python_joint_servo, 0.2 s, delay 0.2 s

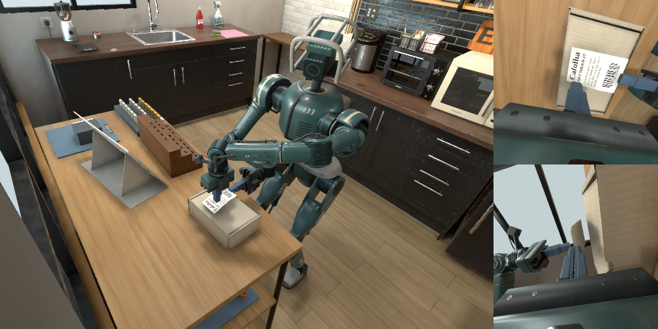R joints 33 15 -82 111 -53 -82 171, 453 29 117, 100 10 -1, -1 1 -100, 0. L joints 105 15 -112 71 111 -77 -35, 547 65 152, 0 -4 -100, -100 -7 0, 0. Torso joints 366. Base. Camera 968 698 875, -53 -61 -60, -79 61 7
right.servo_j([0.580, 0.257, -1.433, 1.933, -0.918, -1.427, 2.988])
right.gripper.move(0.000)
left.servo_j([1.833, 0.258, -1.954, 1.232, 1.944, -1.342, -0.612])
left.gripper.move(0.000)
torso.move(0.366)
base.move(0.000, 0.000, 0.000)

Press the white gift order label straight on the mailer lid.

right.servo_j([0.476, 0.239, -1.349, 1.944, -0.880, -1.385, 2.901])
left.servo_j([1.750, 0.139, -1.992, 1.126, 1.915, -1.317, -0.579])
